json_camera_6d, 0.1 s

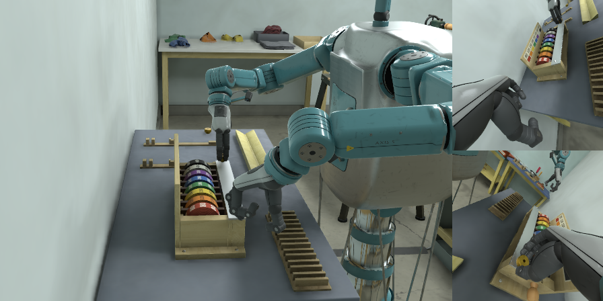R -10 10 1428, -2 94 33, -4 33 -94, 23, tips 14 25 125, 24 63 126, 7 64 126. L 50 135 896, -2 94 34, 78 23 -58, 30, tips 16 -15 107, 16 -78 108, 6 -44 74. Base. Camera 601, 3 -94 -34
{"right": {"position": [-0.010, 0.010, 1.428], "rotation": [0.999, 0.032, -0.031, -0.040, 0.326, -0.945], "gripper": 0.023, "thumb": [0.014, 0.025, 0.125], "index": [0.024, 0.063, 0.126], "middle": [0.007, 0.064, 0.126]}, "left": {"position": [0.050, 0.135, 0.896], "rotation": [0.623, -0.249, 0.741, 0.781, 0.228, -0.581], "gripper": 0.030, "thumb": [0.016, -0.015, 0.107], "index": [0.016, -0.078, 0.108], "middle": [0.006, -0.044, 0.074]}, "base": [0.000, 0.000, 0.000]}

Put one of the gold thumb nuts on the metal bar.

{"right": {"position": [-0.010, 0.011, 1.428], "rotation": [0.999, 0.032, -0.031, -0.040, 0.326, -0.945], "gripper": 0.031, "thumb": [0.014, 0.020, 0.125], "index": [0.024, 0.070, 0.126], "middle": [0.007, 0.070, 0.126]}, "left": {"position": [0.050, 0.135, 0.896], "rotation": [0.623, -0.249, 0.741, 0.782, 0.228, -0.581], "gripper": 0.030, "thumb": [0.016, -0.015, 0.107], "index": [0.016, -0.078, 0.108], "middle": [0.007, -0.043, 0.073]}, "base": [0.000, 0.000, 0.000]}
